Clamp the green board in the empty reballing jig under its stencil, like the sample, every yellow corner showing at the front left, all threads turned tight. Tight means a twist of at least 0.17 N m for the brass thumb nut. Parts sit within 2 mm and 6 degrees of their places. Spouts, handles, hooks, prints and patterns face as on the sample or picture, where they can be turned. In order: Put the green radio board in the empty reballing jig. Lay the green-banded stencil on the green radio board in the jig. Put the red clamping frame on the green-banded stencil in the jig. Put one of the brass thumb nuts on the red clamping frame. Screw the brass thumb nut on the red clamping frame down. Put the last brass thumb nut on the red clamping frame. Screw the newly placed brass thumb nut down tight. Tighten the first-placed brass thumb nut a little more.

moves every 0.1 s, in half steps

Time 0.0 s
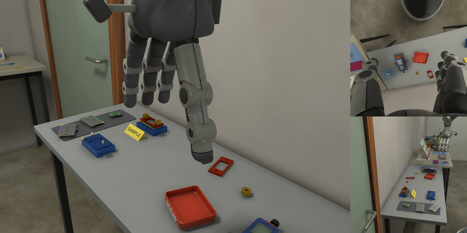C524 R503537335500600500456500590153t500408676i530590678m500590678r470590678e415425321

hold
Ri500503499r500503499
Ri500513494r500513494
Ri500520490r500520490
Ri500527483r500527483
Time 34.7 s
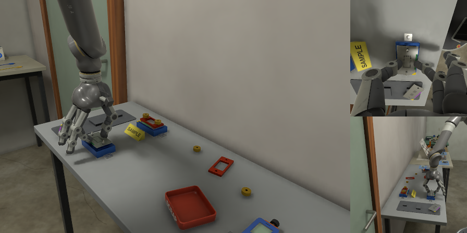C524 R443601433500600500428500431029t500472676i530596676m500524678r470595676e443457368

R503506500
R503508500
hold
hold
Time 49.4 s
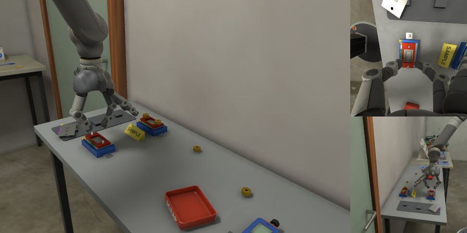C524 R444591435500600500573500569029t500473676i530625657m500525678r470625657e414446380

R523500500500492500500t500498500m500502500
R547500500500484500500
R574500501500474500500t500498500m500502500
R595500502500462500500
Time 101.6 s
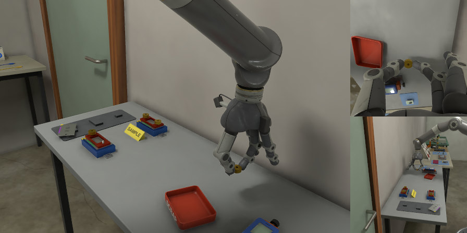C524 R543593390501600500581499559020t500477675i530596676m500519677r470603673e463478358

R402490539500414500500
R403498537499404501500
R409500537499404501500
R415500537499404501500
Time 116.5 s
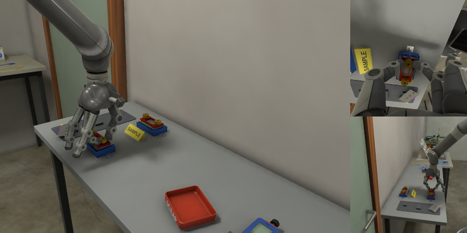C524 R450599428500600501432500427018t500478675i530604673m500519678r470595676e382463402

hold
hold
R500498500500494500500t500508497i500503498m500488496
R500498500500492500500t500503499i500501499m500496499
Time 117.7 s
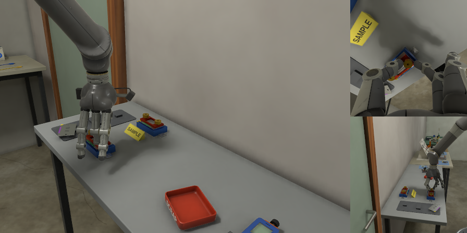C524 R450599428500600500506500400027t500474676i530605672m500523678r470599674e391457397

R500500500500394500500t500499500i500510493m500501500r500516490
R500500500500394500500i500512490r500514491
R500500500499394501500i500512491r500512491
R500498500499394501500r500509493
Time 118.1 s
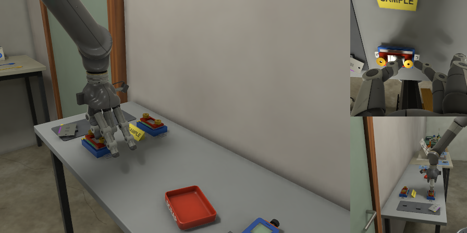C524 R450599428500600500578499437028t500473676i530617664m500524678r470621661e401452392

R500500500501394501500i500508493
R500500500501394501500r500503497
R501500499500394500500
R500500500500394500500
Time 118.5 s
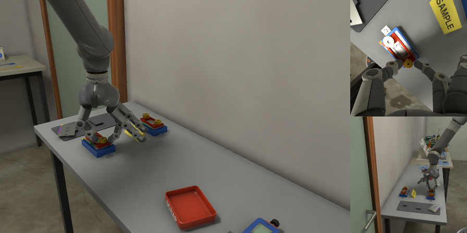C524 R450599428501600500599499515028t500473676i530624657m500524678r470623659e410450386

R500500500499394501500r500503497
R501498499499394501500
R500498500500394500500
R499500499500394500500
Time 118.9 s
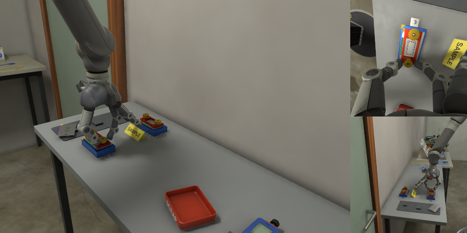C524 R450599428501600500555500583028t500473676i530625657m500524678r470622659e418449381

R499500499499394501500
R500500500499394501500
R500500500501394501500
R499500499501394501500
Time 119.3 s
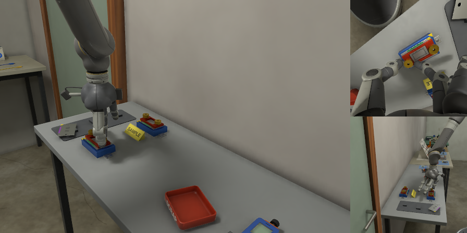C524 R450599428500600500475500597028t500473676i530625657m500524678r470622659e427450375

R500500500500394500500e528506482
R500500500500394500500
R500500500500394500500
R501500499500394500500
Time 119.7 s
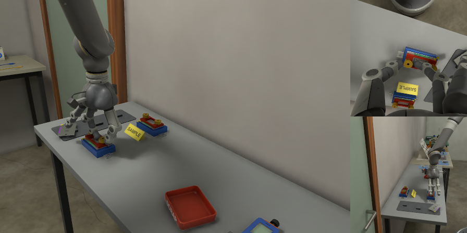C524 R450599428500600500417500556028t500473676i530625657m500524678r470622659e434451371

R501500499500394500500
R500500500500394500500
R500500500500394500500
R500500500500398500500
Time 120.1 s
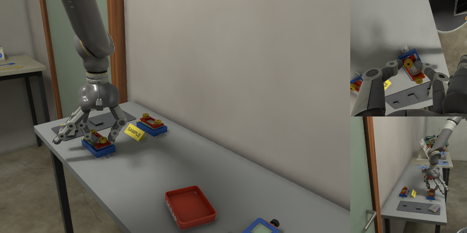C524 R450599428500600500406500467028t500473676i530625657m500524678r470622659e441454366

R500500500500412500500
R500500500500434500500
R500502500500464500500
hold
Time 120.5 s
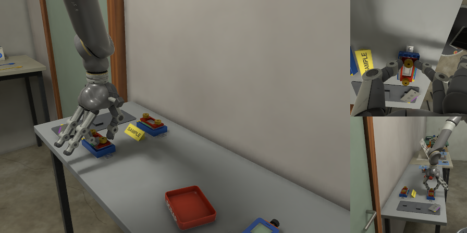C524 R450599428500600500434500425028t500473676i530625657m500524678r470622659e445456363

hold
hold
R499498499500504500500t500505500m500494500r500503497
R499498499500508500500
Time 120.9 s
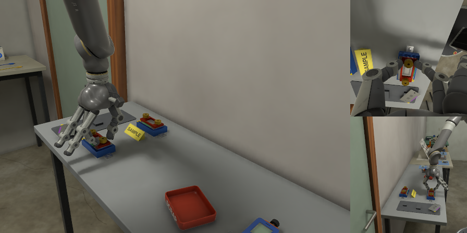C524 R450599428500600500433500425027t500474676i530625657m500523678r470622659e445456363

R500500500500512500500m500494500
R500500500500516500500t500500501m500499499r500503497
R500500500500530500500t500504499i500499501m500492497r500502498
R500500500500550500500t500508497i500495504m500486494r500498501
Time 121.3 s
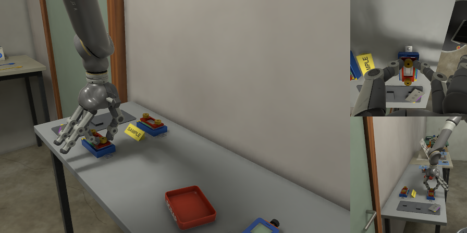C524 R450599428500600500423500436021t500476676i530625657m500520678r470621660e444455364

R500500500500576500500t500512495i500492506m500482493r500495504
R500500500500596500500t500511496i500493506r500493505
R500498500500606500500t500511496i500492506r500495504
R500498500500608500500i500492506r500497502
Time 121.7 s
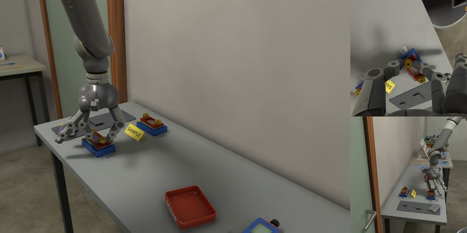C524 R450599428500600500400500500018t500478675i530616664m500518678r470609669e439453368

R500500500500606500500i500492506r500499500e464488526
R500498500500606500500i500492505
R500498500500606500500i500492505r500501499
R501498499500608500500i500495503
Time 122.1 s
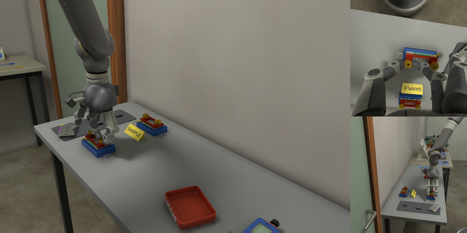C524 R450599428500600500433500574018t500478675i530606671m500518678r470603673e431450373

R501498499500608500500i500495503
R501498499500606500500
R501498499500606500500
R501500499499606499500
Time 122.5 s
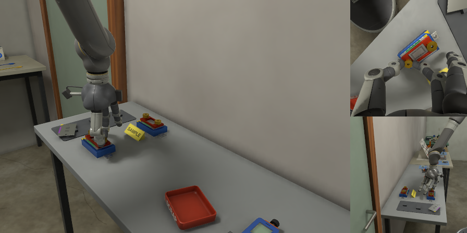C524 R450599428500600500499500600018t500478675i530602674m500519678r470603674e424449378

R500498500499606499500
R500498497500606500500
R500500497500606500500
R500498497500606500500
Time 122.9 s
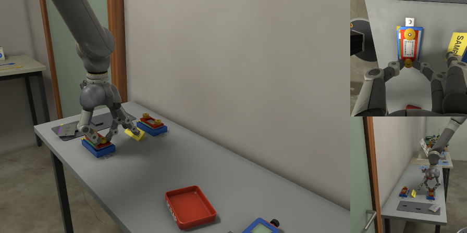C524 R450600428500600500580500560018t500478675i530601674m500519678r470603674e416449383

R499498499500606500500
R500500497500606500500
R499498499500606500500
R499498499500606500500
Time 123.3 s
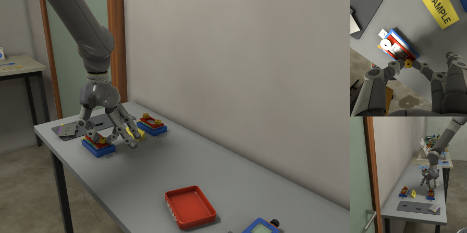C524 R450599428500600500598500482018t500478675i530601674m500519678r470603674e408451388

R499500499500608500500
R499498499499606499500e450516529
R500498500499606499500
R500500500500606500500
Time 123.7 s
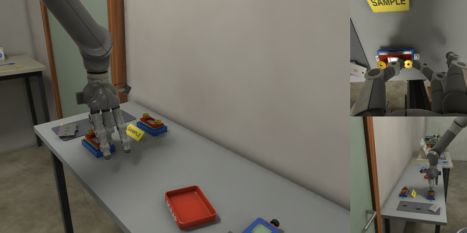C524 R450600428500600500553500415018t500478675i530601674m500519678r470603674e398454394

R500498500500606500500
R500498500500606500500
R500498500500606497500
R500498500500604497500
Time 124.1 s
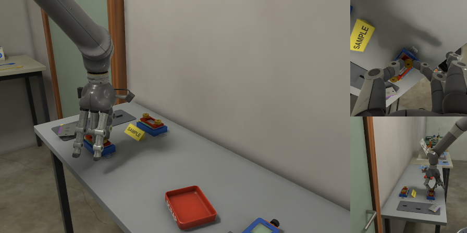C524 R450600428500600500473500404018t500478675i530601674m500519678r470603674e388459400

R500498500500588500500
R500498500500566500500
R500498500500536500500
hold
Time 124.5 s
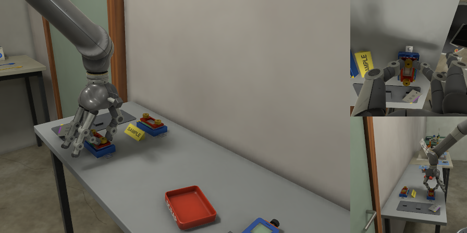C524 R450600428500600500429500430018t500478675i530601674m500519678r470603674e381464403

hold
R501498499500494500500t500508497m500487495r500504497
R500498500500492500500t500503499m500495499r500502499
R500498500500490500500t500499500m500501500r500501500
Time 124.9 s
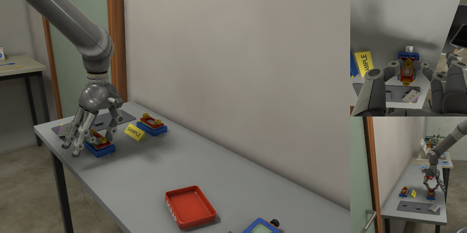C524 R450600428500600500431500428018t500478675i530601674m500519678r470602674e382464403

R500498500500484500500t500498500m500502500
R500500500500468500500t500497500m500503500
R501500499500450500500t500497500r500499500
R501500499500424500500i500504497m500503500r500504498
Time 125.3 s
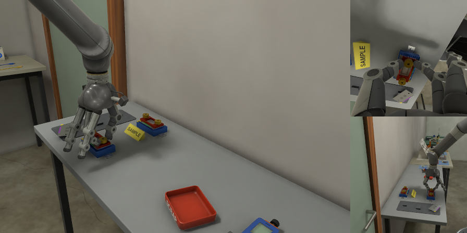C524 R450599428500600500451500413025t500475676i530601674m500522678r470602674e385461401

R500500497500402500500t500499500r500505497
R499500499500394500500i500509494r500508495
R500500500500394500500i500514491r500513491
R500498500501394501500i500514490r500514489
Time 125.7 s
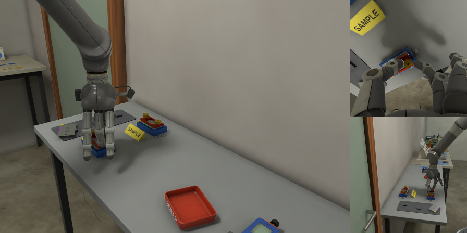C524 R450600428500600500527499404028t500474676i530610668m500525678r470611668e394456396

R500498500501394501500t500499500i500512491r500512490
R501500499500394500500i500508493r500505496
R500500500499394501500i500506495r500507494
R499500501499394501500r500505496
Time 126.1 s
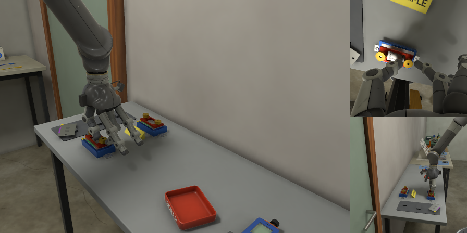C524 R450600428500600500589500455028t500473676i530623659m500525678r470620661e404452390

R500498500500394500500r500505496
R501498499500394500500
R500500500501394501500
R500500500500394503500r500502498
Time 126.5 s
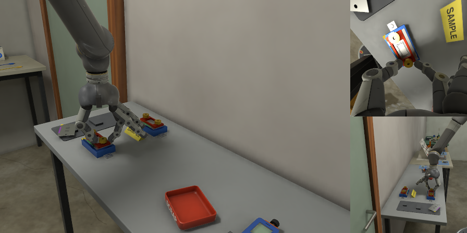C524 R450599428501600500597499526029t500473676i530625657m500525678r470623659e413450385

R501500499499394501500
R500500500500394500500
R499500499500396500500r500503497
R499500499500396500500
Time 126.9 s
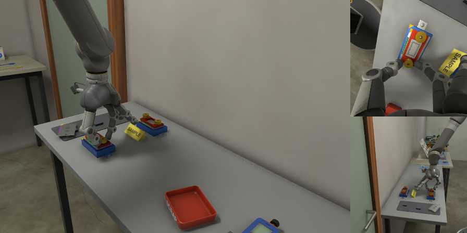C524 R450599428500600500537500593029t500473676i530625657m500525678r470623659e421449380

R500500500500394500500
R500500500499394501500
R500500500499394501500
R500500500501394501500e531504480
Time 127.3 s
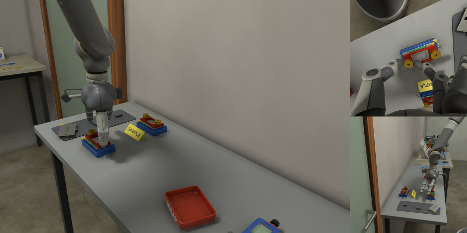C524 R450599428500600500456500590029t500473676i530625657m500525678r470622659e429450374

R500500500501394501500
R499500499500394500500
R501500499500394500500
R500500500500394500500
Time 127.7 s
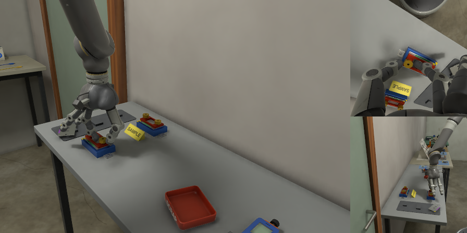C524 R450599428500600500404500528029t500473676i530625657m500525678r470622659e436452370

R500500500500396500500
R500500500500396500500
R500500500500396500500
R501500499500412500500
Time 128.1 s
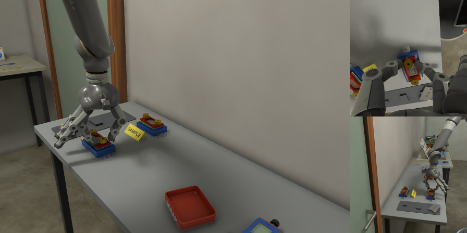C524 R450599428500600500414500449029t500473676i530625657m500525678r470622659e443455365

R500500497500434500500
R500500500500464500500
hold
hold
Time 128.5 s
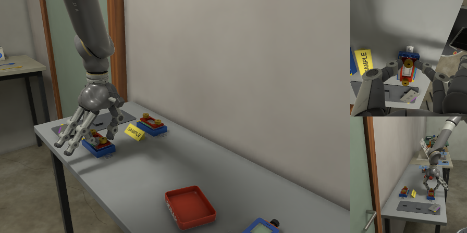C524 R450599428500600500434500425029t500473676i530625657m500525678r470622659e445456363

hold
R499500499500504500500t500505500m500494500r500502498
R499500499500508500500
R500500500500512500500m500494500
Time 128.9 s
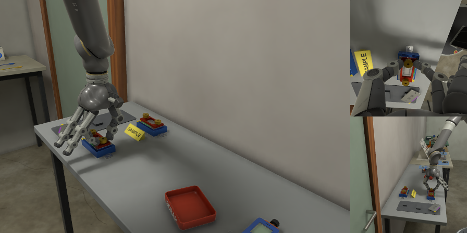C524 R450599428500600500431500427022t500476676i530625657m500521678r470622660e445456363

R500500500500516500500t500500501m500494500
R500500500500530500500t500504498i500499501m500493497
R500500500500550500500t500512496i500494505m500481492r500499500
R501500501500576500500t500520492i500493506m500471486r500496503
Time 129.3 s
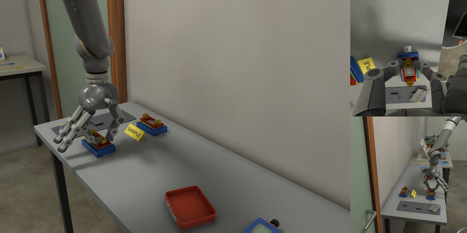C524 R450600428500600500416500446018t500477676i530623658m500518678r470620661e443455365

R501500501500598500500t500521492i500492506m500470485r500493505
R500498500500606500500t500521491i500492506m500469484r500495504
R500498500500606500500i500492506r500497502
R500498500500606500500i500492505r500499501
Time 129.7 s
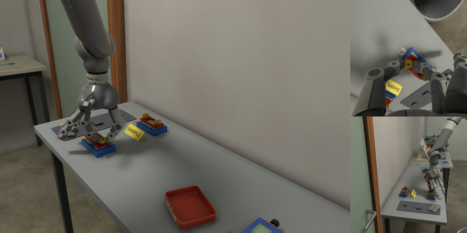C524 R450600428500600500402500522017t500478675i530613666m500518678r470610669e437452369

R500498500500606500500i500492505
R500498500500606500500t500520492i500492505r500497502
R500498500499606499500i500492505r500498501e458490526
R500498500499606499500i500492505
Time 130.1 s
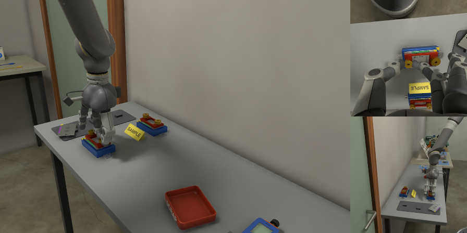C524 R450600428500600500450500586017t500478675i530603672m500518678r470607671e430450374

R501498499500606500500i500494503r500498501
R501498499500606500500m500469485r500496502
R501498499499606499500
R499498499499606499500i500498501r500496502
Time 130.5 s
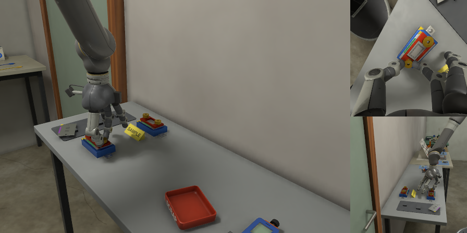C524 R450600428500600500530500596017t500478675i530597675m500518678r470604672e422450379

R500498497500606500500i500497501r500496502
R500498497500606500500
R499498499500606500500r500496502
R499498499500606500500
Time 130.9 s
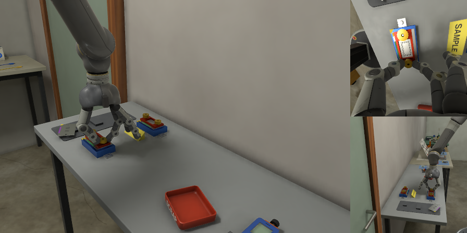C524 R450600428500600500591500542017t500478675i530594677m500518678r470600674e414450384

R500498497500606500500
R499498499499606499500r500497501
R499498499499606499500
R499498499500606500500
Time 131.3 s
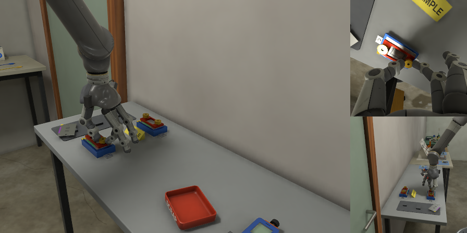C524 R450600428500600500592500462017t500478675i530594676m500518678r470596676e405451390

R500498500500606500500r500498501
R500498500500606500500e451516528
R499498499500606500500
R500496500500606500500
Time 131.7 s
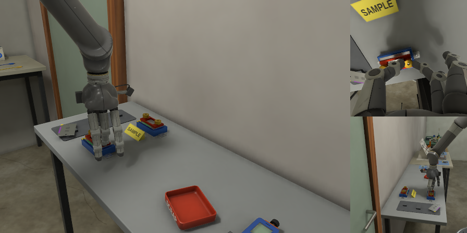C524 R450600428500600500544500410017t500478675i530594676m500518678r470595677e396455395

R500498500499606499500
R500498500499606499500
R500496500501602499500
R500496500501586499500
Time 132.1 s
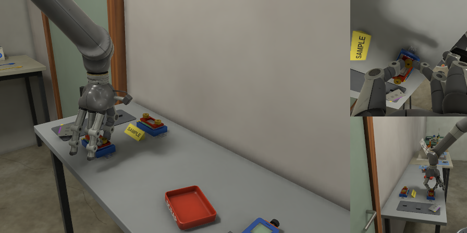C524 R450600428500600500455500411017t500479675i530594676m500518678r470594677e386461401

R500496500500566500500
R500496500500536500500
hold
R501496499500500500500
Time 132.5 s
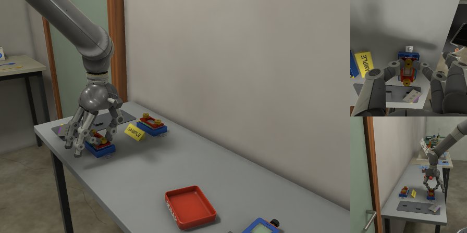C524 R450600428500600500429500429017t500479675i530594676m500518678r470594677e382464403

hold
Rt500515494m500476489
R500496500500496500500t500505498m500491497
R500496500500492500500t500499500m500501500
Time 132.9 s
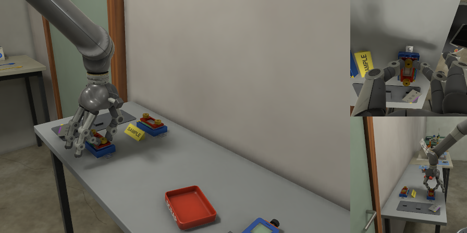C524 R450600428499600500430500428018t500478675i530594676m500519678r470594677e382464403

R500498500500488500500t500498500m500502500
R500498500500484500500t500497500m500502500
R499498499500470500500t500496500m500502500
R500500497500450500500t500497500m500502499
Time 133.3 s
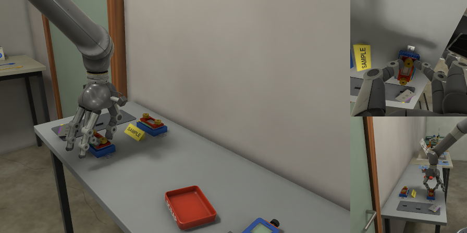C524 R450599428500600500446500416025t500474676i530594676m500522679r470594677e384462402

R501500499500424500500t500499500i500504498m500503499r500504498
R500500500500404500500i500516492r500517491
R500500500500396500500t500499500i500517491r500523486
R500500497500394500500i500516490r500521486
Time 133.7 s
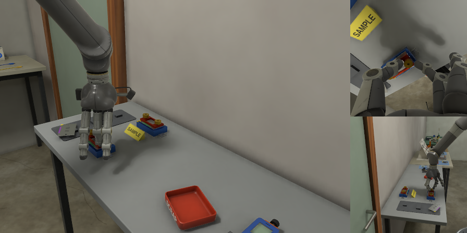C524 R450600428500600500517500402028t500473676i530609669m500525678r470612667e392457397

R500500500501394501500i500514490r500514490
R500500500501396501500i500513490r500508493
R500500500500394500500r500505496
R500498500500394500500i500504496
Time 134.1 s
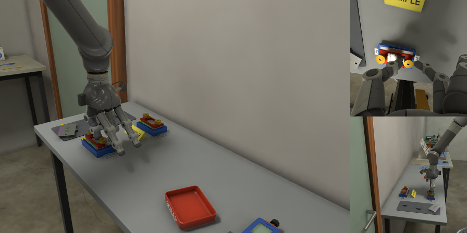C524 R450600428500600500584500446029t500473676i530623659m500525678r470624657e402452392

R500498500500396500500i500502498
R500498500500396500500
R499500499499394501500
R500500500499394501500
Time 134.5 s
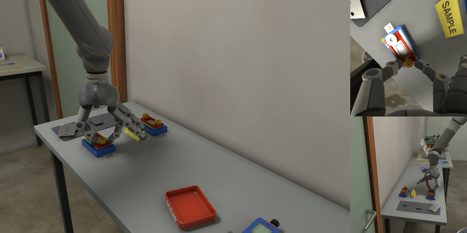C524 R450599428500600500597500525029t500473676i530624657m500525678r470625657e410450386

R501500501500396500500
R501500499501396501500
R499500499499396501500
R500500500500394500500
